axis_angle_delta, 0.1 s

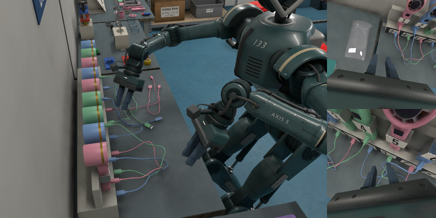R 572 -88 112, 41 33 -85, 63 -78 0, 28. L 436 350 220, 52 0 -86, 0 -100 0, 23. Base. Camera 627 926 791, -17 -80 -57, -98 22 -1

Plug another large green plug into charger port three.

right position: -1.6 0.2 0.8; rotation: 0.00 0.04 1.00 14.2; gripper: 3.5
left position: 0.0 0.0 0.0
base: 0.0 0.0 0.0
